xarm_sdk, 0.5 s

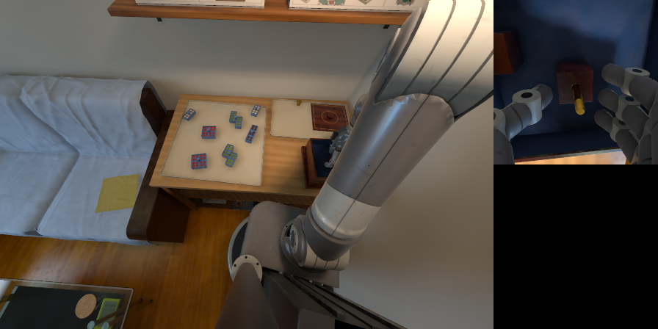R 465 -128 121, -9 -3 -100, -99 -10 9, 53, tips 0 -39 176, 30 37 178, 0 37 178, -30 36 178. Base. Camera 2 172 788, 44 11 -89, 24 -97 0
arm.set_servo_cartesian([464.6, -128.1, 120.9, 175.0, -1.0, -84.1])
arm.set_gripper_position(294)
arm.move_thumb(0.0, -39.2, 175.7)
arm.move_index(30.3, 36.9, 177.9)
arm.move_middle(0.0, 36.7, 177.7)
arm.move_ring(-30.3, 35.7, 178.0)
base.move(0.0, 0.0, 0.0)

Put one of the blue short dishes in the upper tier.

arm.set_servo_cartesian([465.0, -127.7, 176.5, 175.0, -1.0, -84.0])
arm.set_gripper_position(291)
arm.move_thumb(0.0, -38.3, 175.7)
arm.move_index(30.3, 37.1, 177.8)
arm.move_middle(0.0, 36.7, 177.5)
arm.move_ring(-30.3, 36.3, 177.6)
